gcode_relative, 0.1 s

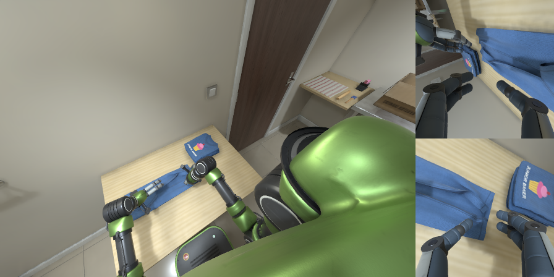R 459 -130 960, 56 -3 -83, 40 -87 30, 41, tips 0 -30 145, 12 29 147, -12 28 147. L 465 59 998, 37 -77 -52, 18 60 -78, 41, tips 0 30 145, 12 -28 147, -12 -29 147. Base. Camera 98 -38 1737, 54 -32 -78, -50 -86 0

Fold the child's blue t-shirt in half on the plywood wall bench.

T1 G91 G1 X-0.7 Y0.1 Z-2.6 A0.8 B1.7 C-2.1 S41.3
T2 G91 G1 X3.9 Y-2.8 Z1.6 A-2.0 B1.5 C3.1 S40.4
